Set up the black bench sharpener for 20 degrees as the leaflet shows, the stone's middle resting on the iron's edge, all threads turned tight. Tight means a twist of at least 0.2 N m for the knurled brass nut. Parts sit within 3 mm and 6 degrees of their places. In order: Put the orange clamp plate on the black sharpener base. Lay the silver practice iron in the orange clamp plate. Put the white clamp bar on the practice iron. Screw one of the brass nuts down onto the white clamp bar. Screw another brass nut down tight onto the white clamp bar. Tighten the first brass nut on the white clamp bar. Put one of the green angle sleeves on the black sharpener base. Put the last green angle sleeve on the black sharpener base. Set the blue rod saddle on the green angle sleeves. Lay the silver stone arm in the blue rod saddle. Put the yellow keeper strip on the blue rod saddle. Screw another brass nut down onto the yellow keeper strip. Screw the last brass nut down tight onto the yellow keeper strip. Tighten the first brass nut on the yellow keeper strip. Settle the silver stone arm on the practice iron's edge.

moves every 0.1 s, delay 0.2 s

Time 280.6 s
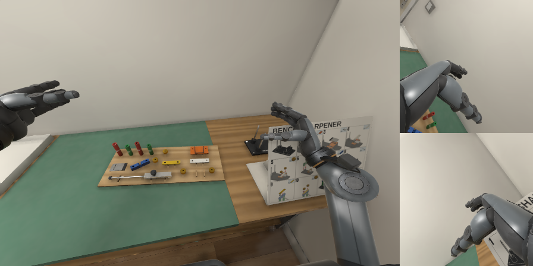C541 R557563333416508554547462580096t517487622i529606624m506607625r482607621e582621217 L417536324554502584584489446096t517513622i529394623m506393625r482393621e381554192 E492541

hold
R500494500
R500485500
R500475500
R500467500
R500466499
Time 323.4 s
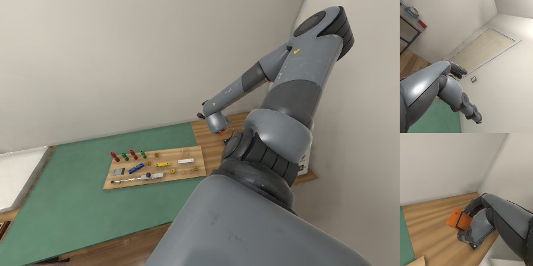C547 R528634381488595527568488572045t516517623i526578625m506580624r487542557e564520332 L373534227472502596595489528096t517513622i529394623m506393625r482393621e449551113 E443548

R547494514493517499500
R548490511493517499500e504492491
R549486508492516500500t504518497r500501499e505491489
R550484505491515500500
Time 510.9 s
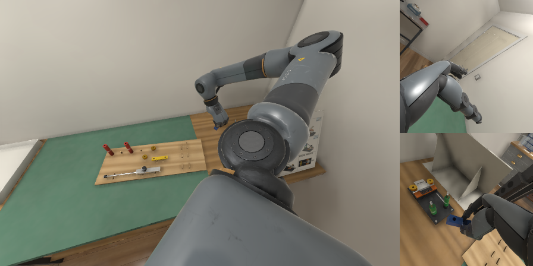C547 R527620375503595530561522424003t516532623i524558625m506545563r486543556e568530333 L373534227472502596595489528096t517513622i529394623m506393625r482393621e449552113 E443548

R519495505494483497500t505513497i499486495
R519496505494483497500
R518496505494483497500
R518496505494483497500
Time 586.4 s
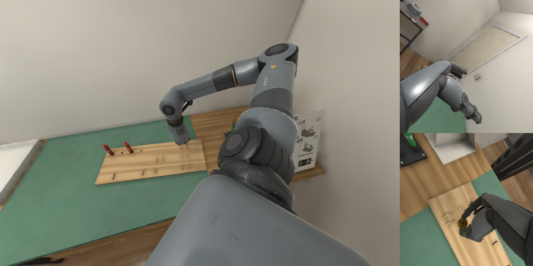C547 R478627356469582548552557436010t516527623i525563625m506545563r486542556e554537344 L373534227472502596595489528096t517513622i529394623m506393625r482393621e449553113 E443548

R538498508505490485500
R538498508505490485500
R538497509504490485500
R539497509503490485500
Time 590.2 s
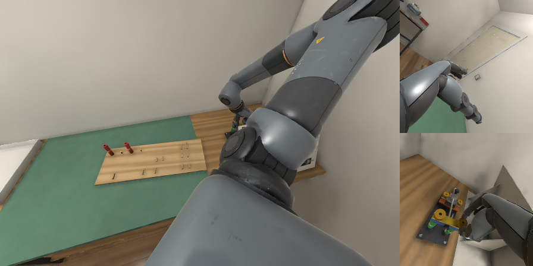C547 R555623374499600500600501509010t517527623i525563625m506545563r486542556e568513322 L373534227472502596595489528096t517513622i529394623m506393625r482393621e449553113 E443548

R500500500
hold
R500500500
hold
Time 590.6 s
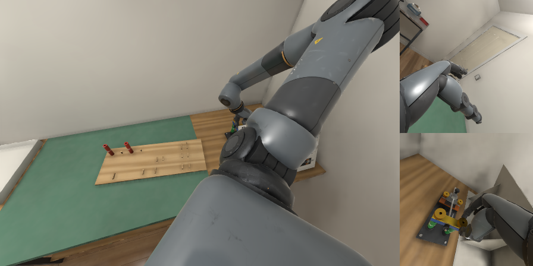C547 R556624374499600500600501509011t517527623i525563625m506545563r486542556e568513323 L373534227472502596595489528096t517513622i529394623m506393625r482393621e449553113 E443548

hold
hold
R500500500500502500500
R499500500500515500500
R499501500500529500500
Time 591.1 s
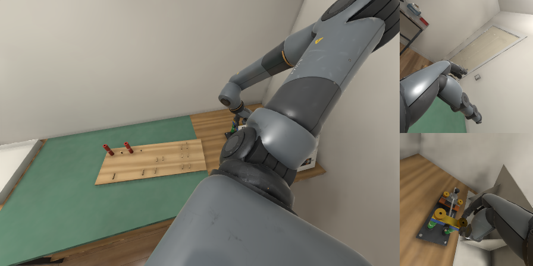C547 R555624374499600500600501508011t517527623i525563625m506545563r486542556e568513322 L373534227472502596595489528096t517513622i529394623m506393625r482393621e449553113 E443548

R498501500499535500500
R498500500499533500500
R499501500500520500500
R500501500500508500500
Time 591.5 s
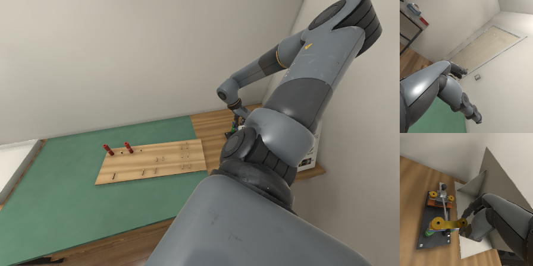C547 R555624374499600500594501466010t516527623i525563625m506545563r486542556e567517327 L373534227472502596595489528096t517513622i529394623m506393625r482393621e449553113 E443548

hold
hold
hold
R500501500500500500500t502510498i499490497
R499500500t501503499i500497499
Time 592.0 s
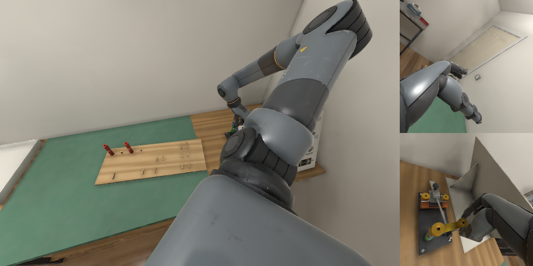C547 R555624374499600500589501455010t516527623i525562625m506545563r486542556e566519329 L373534227472502596595489528096t517513622i529394623m506393625r482393621e449553113 E443548

R494500500t500499500i500501500
R488500501t500499500i500501500
R482500502t500497500i500501500
R478500502t500496500i500498499
R476500497t500494500i500498498m500500502r500499502
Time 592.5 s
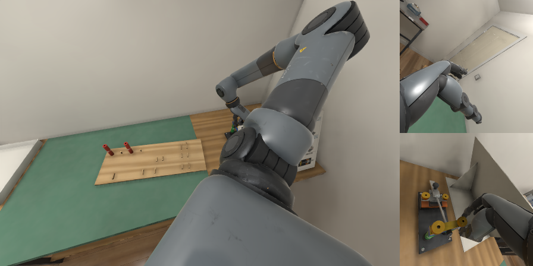C547 R553624374500600500589500454014t516527623i525568626m506545563r486542556e566520329 L373534227472502596595489528096t517513622i529394623m506393625r482393621e448553113 E443548

R477500495t500494500i499495498m500499505r500499505 L498501500
R486501503t500496500i499493498m500500506r500499505
R500501510i500498499m500500506r500499506
R513500512t501500500i500501500m500500506r500499505 L501499501
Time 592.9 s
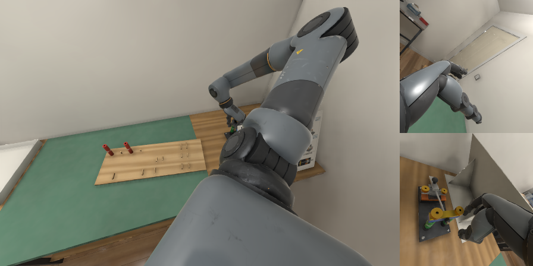C547 R544624372499600500589500454022t516521623i526573625m506545566r487542558e565522332 L373534227472502596595489528096t517513622i529394623m506393625r482393621e449553113 E443548

R520500513r500499504
R525501515i501508502m500499503r500500503 L502499502
R525503513500500499500i501514503 L503499504
R518503502i502519504
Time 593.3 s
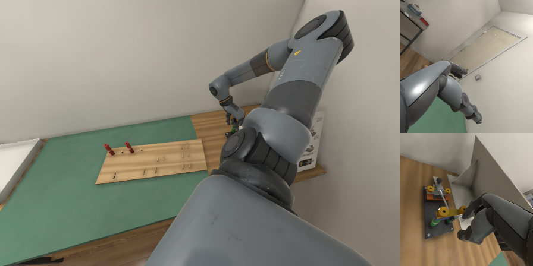C547 R547623377499600500589501454017t517519623i525562622m506544573r487540565e566523333 L373535227472502596595488528096t517513622i529394623m506393625r482393621e450553114 E443548

R505503490i502520503 L503499501
R491499485i501506500
R480498485i500497499 L498501496
R477499487i500494499
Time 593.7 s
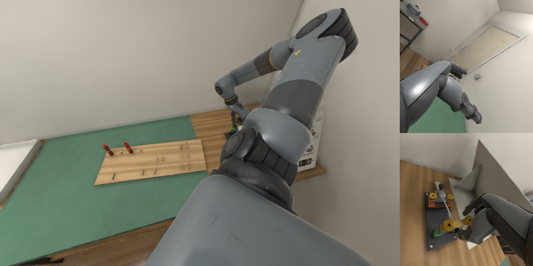C547 R552624377500600499589500454024t517520623i526578626m506544574r487541567e565522331 L373534228472502596595489528096t517513622i529394623m506393625r482393621e448553113 E443548

R479500491i499489499 L499500500
R489501501i499487499 L499500500
R500501509
R511500513i500500501
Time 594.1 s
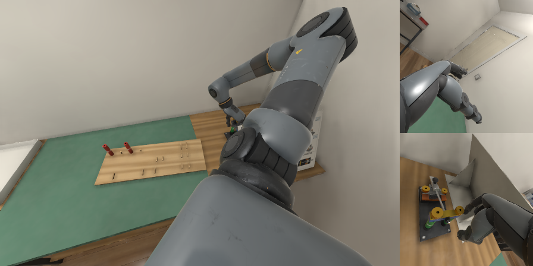C547 R544624372500600500589500454024t517520623i526576625m506544574r487541567e565522332 L373534227472502596595489528096t517513622i529394623m506393625r482393621e449553113 E443548

R519499515 L501499500
R525501516i501509502 L502499502
R524503514i501514502
R518504502i502519503 L504498504
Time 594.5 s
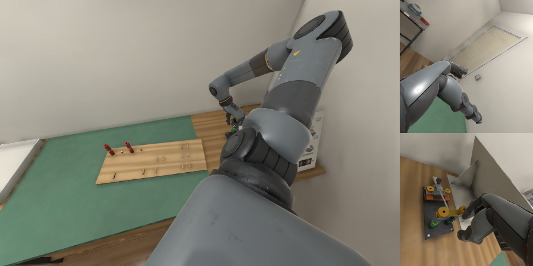C547 R547623377499600500589501454017t517520623i525562623m506544574r487541567e565523333 L373535227472502596595488528096t517513622i529394623m506393625r482393621e450553114 E443548

R506503489i502518502
R491498485i501504500
R479498486i500496500 L498501496
R478499487
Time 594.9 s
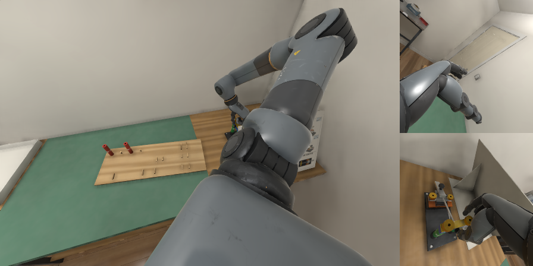C547 R552624377500600499589500454024t517520623i526578625m506544574r487541567e564521331 L373534227472502596595489528096t517513622i529394623m506393625r482393621e448553113 E443548

R480501490i499488499 L499501500
R489501501i499487499
R500501509
R511500513i500500501
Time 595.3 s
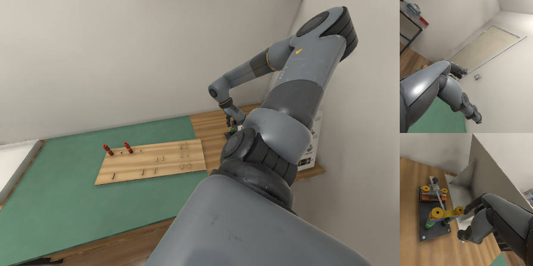C547 R544624372500600500589500454024t517520623i526576625m506544574r487541567e565521332 L373534227472502596595489528096t517513622i529394623m506393625r482393621e449553113 E443548

R520500514 L501499501
R525501516i501509501
R525502513i502515502
R517503502i502519503 L504499503
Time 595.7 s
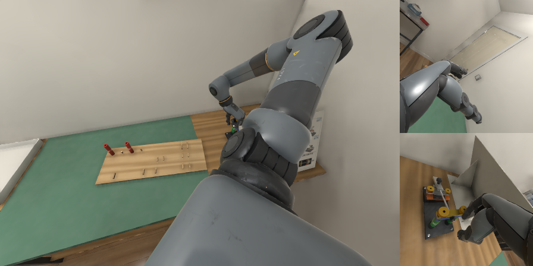C547 R547624377499600500589501454016t517520623i525561623m506544574r487541567e565522333 L373535227472502596595488528096t517513622i529394623m506393625r482393621e450553114 E443548

R505502490i502519502 L503499501
R491499485i501505500
R480499485i500497500 L497501496
R478500487i500494500
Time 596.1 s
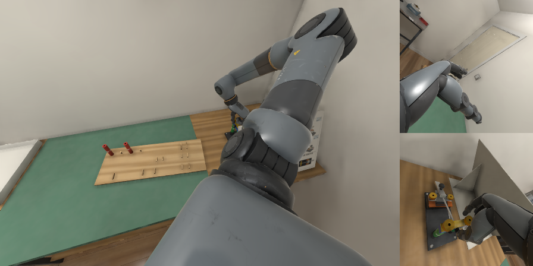C547 R552624378500600500589500454024t517520623i526577625m506544574r487541567e564521331 L373534227472502596595489528096t517513622i529394623m506393625r482393621e448553113 E443548

R479500490i499489499
R488500500i499486499 L500500501
R500501510i500493499 L500500500
R511500514i500499500
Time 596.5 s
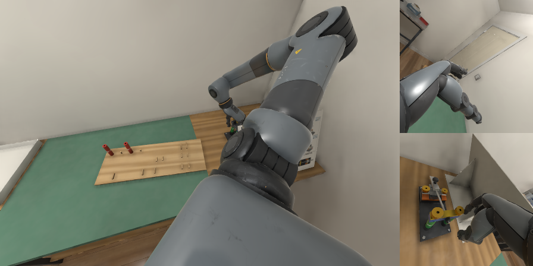C547 R544624372500600500589500454024t517520623i526577625m506544574r487541567e564521332 L373534227472502596595489528096t517513622i529394623m506393625r482393621e449553113 E443548

R519500514i500503501 L501499500
R524501515i501509502 L502499502
R524502513i501515503
R517503501i502519503e504500497 L503499503
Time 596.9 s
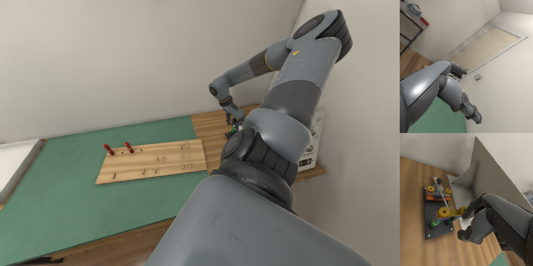C547 R547624377499600500589501454016t517520623i525561622m506544574r487541567e565522333 L373535227472502596595488528096t517513622i529394623m506393625r482393621e450553114 E443548

R506502489i502518502 L502499501
R491499486i501504500
R481499486i500496500 L498501497
R478500487
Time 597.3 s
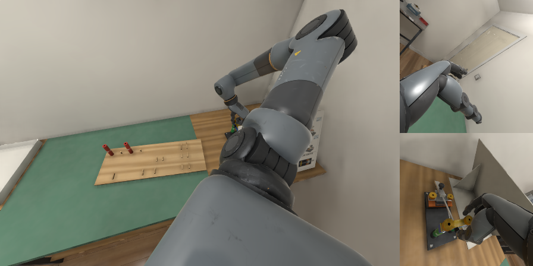C547 R552624377499600500589500454025t517520623i526578625m506544574r487541567e565522331 L373534227472502596595489528096t517513622i529394623m506393625r482393621e448553113 E443548

R479500490i499489499 L499500500
R488500500i499487499 L500500500
R499501509i499492499
R511500513i500499500
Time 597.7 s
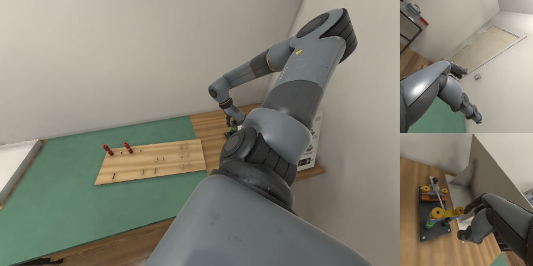C547 R544624372500600500589500454024t517520623i526577625m506544574r487541567e565522332 L373534227472502596595489528096t517513622i529394623m506393625r482393621e449553113 E443548

R520500514i500502500
R524501515i501509501 L501499502
R523503513i501515503
R517503502i502519504
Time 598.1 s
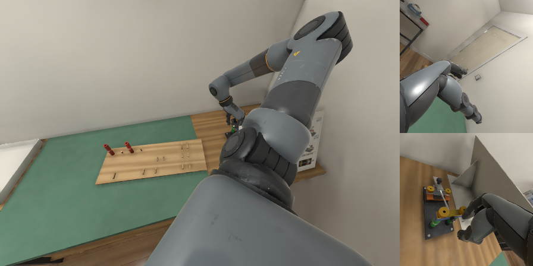C547 R547624377499600500589501454016t517520623i525561622m506544574r487541567e566523333 L373535227472502596595488528096t517513622i529394623m506393625r482393621e450554114 E443548

R508502490i502519503 L503499501
R504499486i501506501
R503499487i500497500 L498501497
R503500491i500494499 L498501498
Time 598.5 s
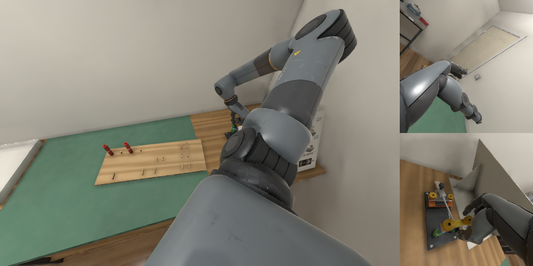C547 R552625378500600500589500454025t517520623i526578625m506544574r487541567e565522331 L373534227472502596595489528096t517513622i529394623m506393625r482393621e448553113 E443548

R503500495i500495499
hold
Ri500499500 L501499500
hold
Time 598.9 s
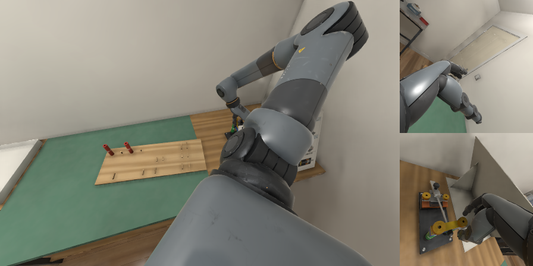C547 R554624374500600500589500454023t517520623i526574625m506544574r487541567e566519329 L373535227472502596595489528096t517513622i529394623m506393625r482393621e449553113 E443548

R500500499
hold
R501500500
hold
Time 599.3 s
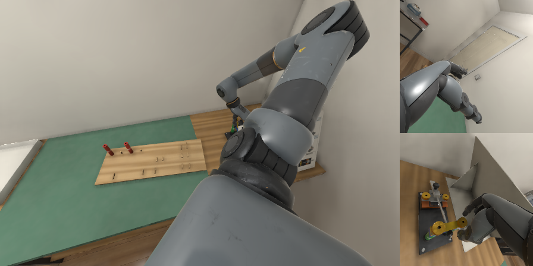C547 R554624374500600500589500454023t517520623i526573625m506544574r487541567e566519329 L373534227472502596595489528096t517513622i529394623m506393625r482393621e449553113 E443548

hold
R486500502
R474500502
R474500497
